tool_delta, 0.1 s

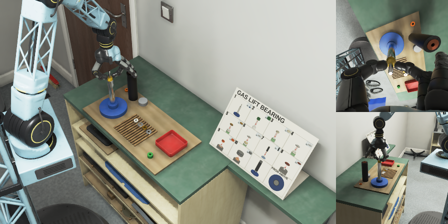R -268 1250 1534, 0 100 0, 94 0 34, 16, tips 0 -23 159, 30 115 165, 0 16 160, -30 112 167. Camera 2269, 0 69 72, 100 0 0

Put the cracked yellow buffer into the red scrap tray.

R500500500500500500485t500508496i500493505m500489494r500493505
